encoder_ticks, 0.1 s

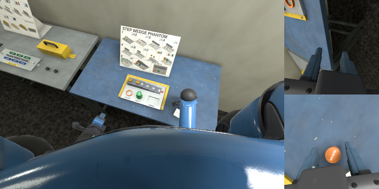R joints 13 -21 125 -22 -89 54, 334 -361 75, 16 -42 -89, -94 -35 0, 55. L joints 0 -52 144 0 -55 -126, 272 215 127, 61 0 -79, -64 59 -49, 40. Torso joints 768. Base. Head -7 66. Camera 89 -7 821, 41 -5 -91, -12 -99 0
2198,1814,3473,1796,1035,2659,55,2048,1456,3687,2049,1428,611,40,768,0,0,2048,1970,2797

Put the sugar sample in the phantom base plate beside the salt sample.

2195,1815,3468,1794,1037,2666,55,2047,1456,3687,2049,1427,611,40,768,0,0,2048,1969,2797
